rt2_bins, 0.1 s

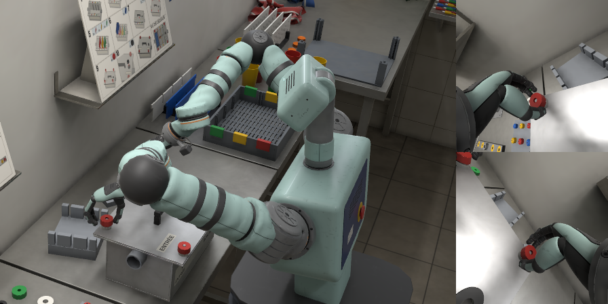R 478 -51 163, -1 -1 -100, 97 24 -1, 33, tips 11 17 104, 21 62 105, 5 62 105. L 480 179 163, 0 -1 -100, -88 -48 0, 34, tips 14 -16 104, 20 -64 105, 5 -63 105. Base. Camera -192 1438 1256, 26 -81 -53, -93 -36 11

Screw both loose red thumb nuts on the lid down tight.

0 128 128 128 127 127 164 180 128 128 128 128 128 128 127 126 128 128 128 128 128 127 165 174 128 128 128 128 128 128 128 128 128 128 128 128
